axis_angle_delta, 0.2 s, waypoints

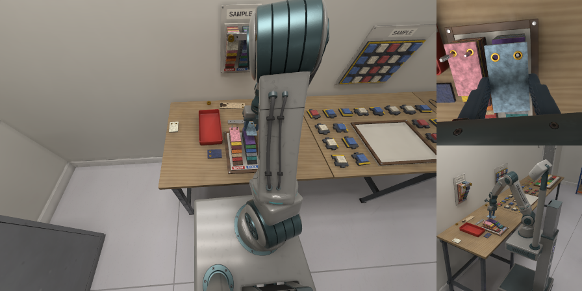R 473 -53 111, 2 8 -100, -3 -100 -8, 47. Base. Head -5 56. Camera -5 144 695, 56 -5 -83, -9 -100 0

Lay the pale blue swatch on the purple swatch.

position: 0.1 0.0 -0.4; rotation: -0.04 -0.78 0.62 0.1; gripper: 3.7
base: 0.1 0.0 0.0
head: -0.2 0.0
